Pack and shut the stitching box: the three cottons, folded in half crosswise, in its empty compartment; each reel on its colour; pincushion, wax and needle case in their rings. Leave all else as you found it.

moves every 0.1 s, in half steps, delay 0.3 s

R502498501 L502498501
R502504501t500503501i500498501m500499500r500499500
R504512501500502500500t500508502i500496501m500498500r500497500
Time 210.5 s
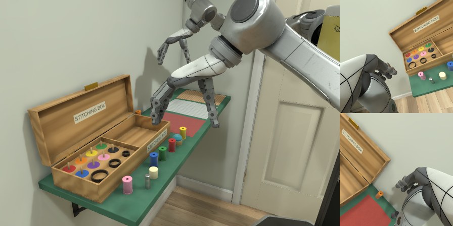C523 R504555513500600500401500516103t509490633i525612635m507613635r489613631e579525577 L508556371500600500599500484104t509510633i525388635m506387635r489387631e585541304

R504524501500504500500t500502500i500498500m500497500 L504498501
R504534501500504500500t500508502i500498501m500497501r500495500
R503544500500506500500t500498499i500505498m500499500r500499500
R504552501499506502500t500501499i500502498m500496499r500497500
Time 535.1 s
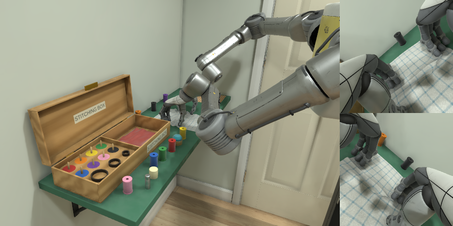C523 R521621538498600499404498530033t515526634i525575635m506576636r489576631e605519570 L505621508500600501584501446046t513481634i525418635m507418635r489417631e534581405

Rt501517496i499491498m500495498 L500504497t502479496i499512498m500506499
Rt502526493i499487497m500492498 Lt502474494i499514497m500508498r500503500
R498504499500500500500t502525492r500499500 Lt501481495i499511498m500510498r500504500
Rt500513495i499492498m500495499r500497500 Lt500489497i500508499m500510499r500505500
Rt499505498i499494498m500495499r500496500 L504500495t499495499i500505499m500509499r500506500
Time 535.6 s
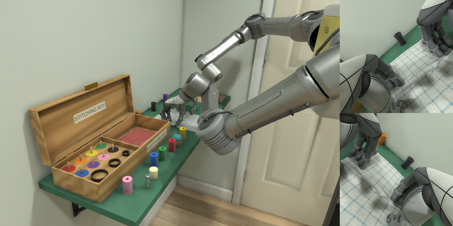C523 R521622538498600499404499529011t517541631i524567634m506570634r489570631e605520570 L505622508499600501584501446020t517461630i524430633m507421634r489423631e534581405

Rt499505499i499493498r500496500 Lt498498500r500506500
Rt499505499m500497500r500497500 Lt498500501i500503500m500505500r500505500
Rt499504499i500493498r500497500 Lt498504502i500500501m500502501r500504500
Rt498501501i500494499 Lt498507503i500499501r500503500
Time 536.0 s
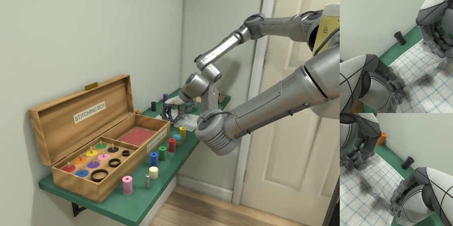C523 R521622538499600499404499529000t519550628i524564633m506565633r489566631e605520570 L505622508500600501584501446002t519452628i524437632m507431633r489430631e534581405

Rt498497502i500496500m500499501r500498500 Lt498507503i500498501r500503500
Rt498494503i500498500m500500501r500498500 Lt498512504i501494502m500498502r500499500
Rt498493503i500499500r500498500 Lt498512503i501491502m500496502r500493500
Rt498494503m500500501r500498500 Lt498511502i501491502m500495502
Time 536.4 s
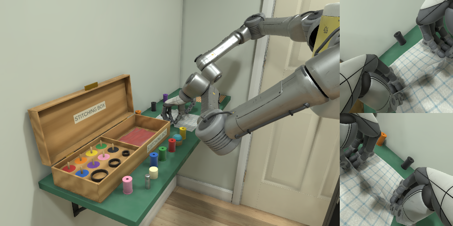C523 R521622538498600499404499529000t519549630i524564634m507564634r489563631e605520570 L505622508500600501584501446008t517459632i524436634m507432634r489435631e534581405

Rt499495502i500501501 Lt498510501i501493501
Rr500499500 Lt498509501i500494501m499495501
R501498498500500500500i500500501r500499500 L501498498t499508501
Rr500499500 Lt499507501
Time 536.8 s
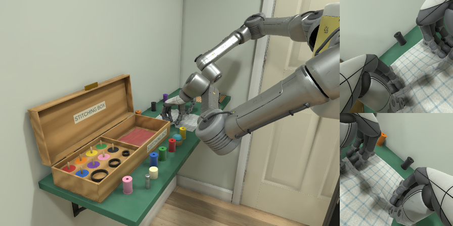C523 R521622538498600499404499529004t517543633i524563634m507564634r489561631e605520570 L505621508500600501584501446021t516467634i525430635m507430635r489428631e534581405

Rt499499500m500499500r500499500
Ri501500500r500499500
Lt500502500i501499500m501499501
Lt500501500i501500500
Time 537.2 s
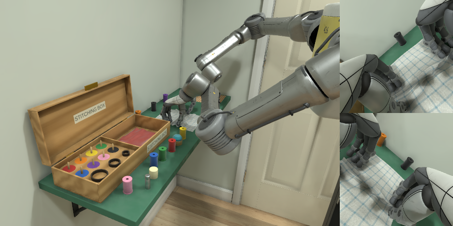C523 R521621538498600499404499529006t517541633i525563635m507563635r489559631e605519570 L505621508500600501584501446032t514474634i525425636m506427636r489428631e534581405

Rt500499501 Lt500500501m501500501
R502502497t499498501 L502504497502500501500t500498500i500502500
R504504498 L505508494t501496500i499503500
R504506498r500499500 L505508494502500501500
Lt501497499m500502499
L500510497t501497499m500503499
Lm500504499
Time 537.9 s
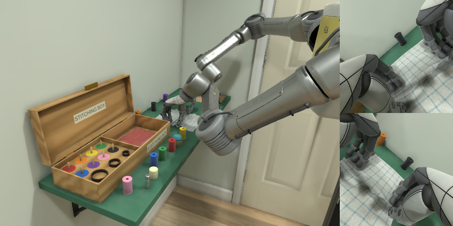C523 R521621538498600499404498529005t517541633i525563635m507563635r489559631e605520570 L505621507499600502584502446029t515472635i525428636m507425636r489428631e534582404

L500508497
Lt500498500i500503499r500502500
Rr500502500 Lt501496501i500503500m500504500
Rt499496501i500501500m500501501r500505500 Lt500494499i500504499m500502499r500505500
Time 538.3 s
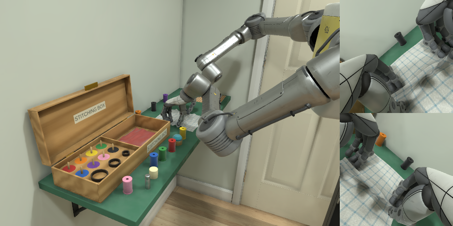C523 R521621538498600499404498529005t517541633i525563635m507563635r489558631e605520570 L505621507499600502584502446027t515472634i525429636m507427636r489428631e534582404

Rt499495501i500502500m500502501r500507500 Lt501485496i499508498m499504498r500506500
Rt499497501i500499500m500499500r500503500 Lt502478494i499512497m499506498r500506500
Ri499500500m500501500r500499500 Lt502479494
Rt500502500i499498500m500499500r500495500 Lt500488496
Rt500507498i499495499m500498500 Lt500493498i499504499m500503500r500502500
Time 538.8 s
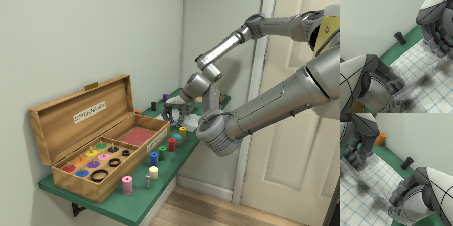C523 R521622538498600499404498529006t517541633i525564635m507564635r489564631e605520570 L506622507499600502584501446016t516467633i524437634m506432634r489434631e535582404

Rt501509497i500494498m500497499 Lt500493498m500503500r500502500
Rt500507498r500498500 Lt499494498i500504499r500503500
Rt500504498 Lt500494498i500505499m500503500
Rt500510496i499492497m500496499 Lt500491497i499506498m500504500r500502500
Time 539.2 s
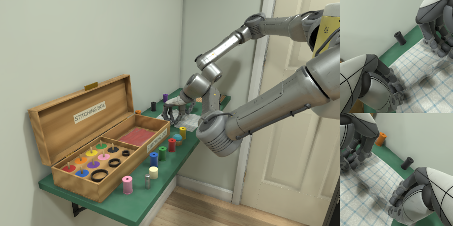C523 R521622538498600499404498529001t518545633i524563635m507563635r489560631e605520570 L505622507499600502584502446001t518456631i524441633m506436633r489438631e535582404

Rt501513495i498490497 Lt500490497i499507498
Rt501513495 Lt500489496m500503499r500502500
Rt501513495m499495498 Lt500489496i499508497
Rt501513495r500499500 Lt500488496m500503499r500502500
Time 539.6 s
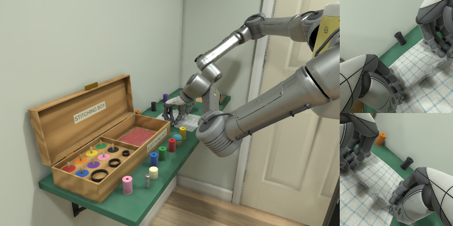C523 R521622538498600499404498529000t518547632i525562635m507562635r489558631e605520570 L505622507499600502584502446000t518456632i524441634m506439634r489441632e535582404

Rt501513495 Lt500488496
Rt501513494 Lt500488495i499509497
Rt501513494i499489496 Lt501488495
Rt501513495 Lt501488495
Rt501513495 Lt501488495
Rt501513495 Lt501487495m500503499r500501500
Rt501513494 Lt501487495
Rt501513494 Lt501487495
Rt501513495 Lt501487495
Rt501513495 Lt501487495
Rt501513495 Lt501487495
Rt501513494 Lt501487495
R504504498t501513494 L501502498t501487495
R504500498t501513495 L501500498t501487495
R504496498t501513495 L501496498t501487495
R502490497t501513495 L502490497t501487495
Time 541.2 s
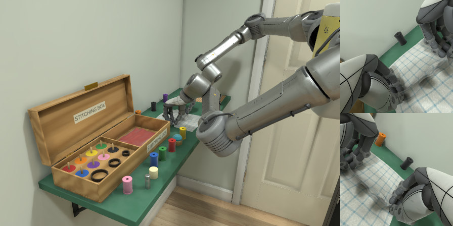C523 R521622538498600499404498530000t518547632i525562635m506561634r489557631e605520571 L505622507499600502584502446000t518456632i524441634m506441634r489444631e535582404

R502484497t501513495 L502484497t501487495
R502482497t501513494 L502482497t501487496i498510497
R502482497t501513494 L501482498t501488495
R500482497t501513495 L501482498t501487495m500503499r500501500
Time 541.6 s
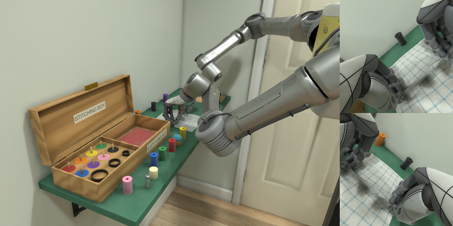C523 R521620538498600499404499529000t518547632i525562635m506562635r489557631e606518571 L505620507499600502584502446000t518455632i525441634m506441634r489444631e534582404

R500482497t501514495 L501482498t501486495i499511496
R500482497t501514495 L501482498t501486495m500503499
R501484498t501514494m500495498 L500482497t501486495r500501500
R502486497t501514494 L500486497t501486495m500504499
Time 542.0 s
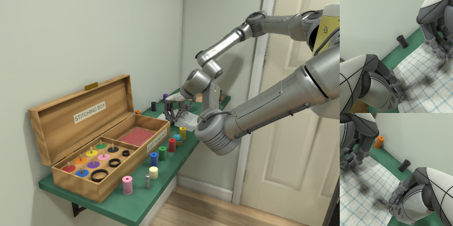C523 R521617538498600499404499529000t518547632i525562635m506562635r489557631e606516571 L505617507499600502584502446000t518455632i524441635m506441634r489445632e534581404

R502490497t501514494 L502490497t501486495i497512496r500501500
R501492498t501514494 L502494497t501486494r500501500
Rt501514494 L501496498t501485494m500505498r500501500
Rt501514494 Lt501484494i498512495r500501500
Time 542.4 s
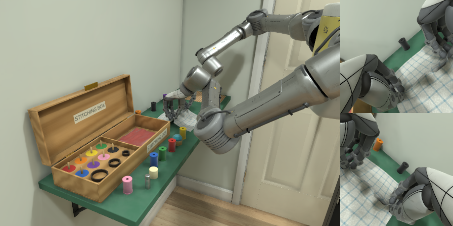C523 R521614538498600499404499529000t518547632i525562635m506562635r489557631e607515571 L505614507499600502584502446000t518455633i525441636m506442634r489446632e533580405

Rt501514494 Lt501484493
Rt501514494 Lt501484493r500501500
Rt501514494 Lt501484493i497512495
R501496496t501514494 Lt501484494
R501490496t501514494 L502490497t501484494
R500480497t501514494 L502480497t501484494
R501468498502500501500t501514494 L502468497500502503500t501484493
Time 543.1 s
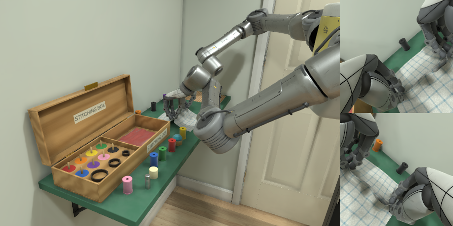C523 R521614538498600499404499529000t518547632i525562635m506562635r489557631e607514571 L505614507499600502584502446000t518456633i525442636m506442634r489447632e533580405

R501458498502498504500t501514494 L502458497t501484493
R498450499502498504500t501514494 L501448498502502504500t501484493e484480505
R497442498502498504500t501514494 L501442498502502504500t501484494e481476505
R495440496502498504500t501514494 L498440496502502504500t501484494
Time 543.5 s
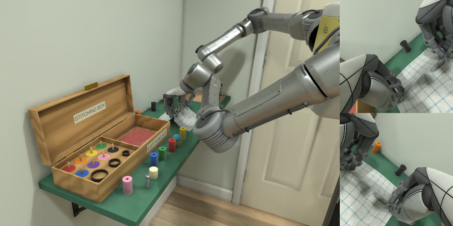C523 R521609538498600500404498529000t518547632i525562635m506562635r489557631e609511572 L505609507498600502584503445000t518455633i525442636m507442634r489447632e532579405

R494440495502498504500t501514494 L496440492502502504500t501484494
R490442490502498504500t501514494 L494440491502502504500t501484493
R487442487504498505500t501514494 L490444487502502504500t501484493
R484446485502498504500t501514494 L485444486502504504500t501484493e472472494
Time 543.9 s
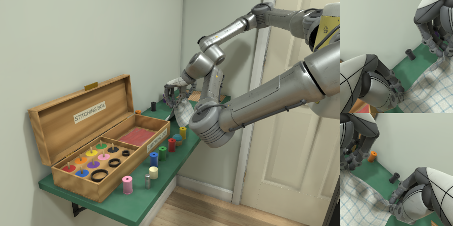C523 R520597538494600501404494528000t518547632i525562635m506562635r489557631e612505572 L505597507495600504583506444000t518455633i525442636m507442634r489447632e528575406

R479446481501498506500t501514494 L481446483504504505500t501484494e455454483
R477452477501498506500t501514494 L477450477504502505500t501484494e448448473
R475456473502498507500t501514494 L475454473502502504500t501484494e452450471
R471464468502498507500t501514494 L473464469502502504500t501484493e465466470
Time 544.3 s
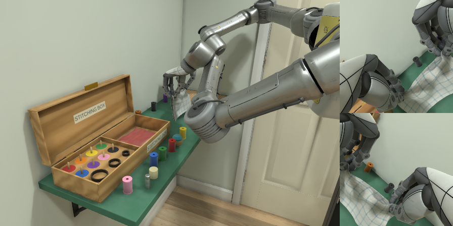C523 R516586536491600502404491526000t518547632i525562635m506562635r489557631e612500571 L502586505492600506581510442000t518455633i525442636m507442634r489447632e522569403

R470470464501498506500t501514494 L470470467505502504500t501484493e475482466
R468480460501498506500t501513494 L468480463505500504500t501484493
R467486457504498505500t501513494 L466486459502500504500t501484494e494510465
R464492455504498505500t501514495e447506484 L464492455502502504500t501484494e496514459
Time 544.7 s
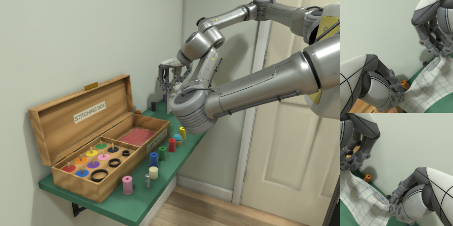C523 R510577531486599503404486525000t518547632i525562635m506562635r489557631e607499570 L496577500488599508580514442000t518455633i525442636m507442634r489447632e514561396

R464494452501500506500t501514495e442508481 L464494452505502504500t501484494
R464496452501500506500t501514495 L464496452505500504500t501484493
R464496452502500507500t501514494m500494498r500499500 L462496451502500504500t501484493
R464496452t501514494i498488496 L464496452502500504500t501484493
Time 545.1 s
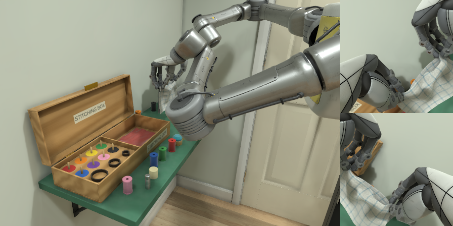C523 R502575522483598504404482523000t518547632i525562635m506561635r489557631e597500567 L488575492486598511579518441000t518455633i525442636m507442634r489447632e512563387

R464494452501498506500t501514494 L464496452504500505500t501484494
R464496452502498507500t501514494 L462496454504500505500t501484494
R464498452502500507500t501514494 L462498454504500505500t501484494
R462498454501500506500t501515494 L462500454504500505500t501484493
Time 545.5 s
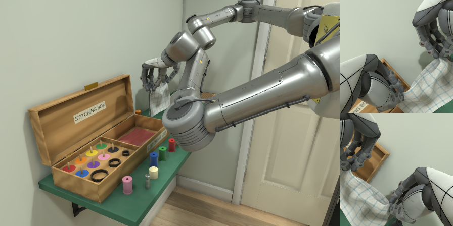C523 R494574512479598505405479523000t518547633i525562636m506561635r489556631e586503563 L480574482483598513578521441000t518455633i525442636m507442634r489447632e511564376

R461500455501500506500t501515494 L461500452504500505500t501484493
R463504456502500507500t501515494 L461504455504500505500t501484493
R463506456502500507500t501515494m500494497 L461506455504500505500t501484494e500500454
R463506456502500507500t501515494 L460508457504500505500t501484494e501498453
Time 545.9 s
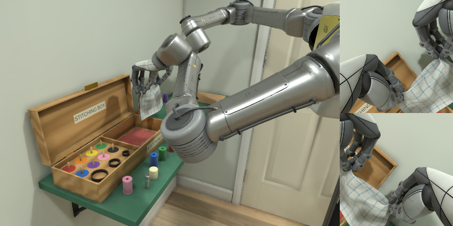C523 R485574503475597506406475522000t518547633i525562636m506561635r489556631e576506557 L471574472479597516577526442000t518455633i525442636m507442634r489447632e511565366

R460508457501500508500t501515494 L460510457505500506500t501484494
R460510460501500508500t501515494 L460510460505500506500t501484493
R462514464501500508500t501515494 L461514462505500506500t501484493
R463518472503500510500t501515494 L463518469505500506500t501484493
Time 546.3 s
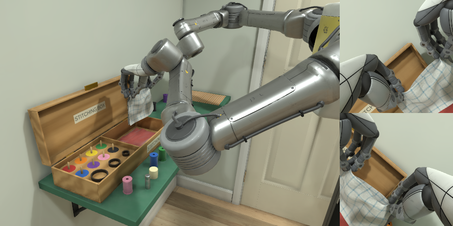C523 R476576494471595507407470522000t518547633i526562636m507561635r489556631e566510550 L462576464476595518576530442000t518455633i525442636m507442634r489447632e511565356

R466522479503500510500t501515494 L467522477505500506500t501484494
R473524487503500510500t501515494r500499500 L473524487505500506500t501484494
R480522493501500508500t501515494 L478522493505500506500t501484494
R487516497502500507500t501515494 L487518497504500505500t501484493
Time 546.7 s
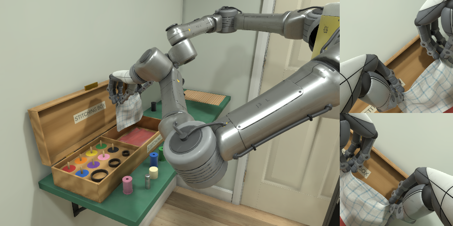C523 R467580487466594508409465521000t518547633i526562636m507561635r489556631e559515543 L453579456472594521575535444000t518455633i525442636m507442634r489447632e514567350

R493510500501500506500t501515494i497487495 L491510498504500505500t501484493
R498504499t501515494 Lt501484493
R501500498t501515494 Lt501484494
Rt501515494 Lt501484494
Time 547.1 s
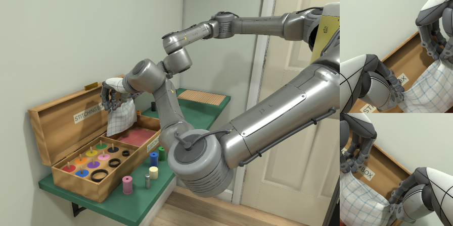C523 R462584486461592510411460521000t518547633i526563636m507561635r489555631e558519541 L448584455468592524573540445000t518455633i525442636m507442634r489447632e516570349

Rt501515494 Lt501484494
Rt501515494 Lt501484493
Rt501515494 Lt501484493
Rt501515494 Lt501484493
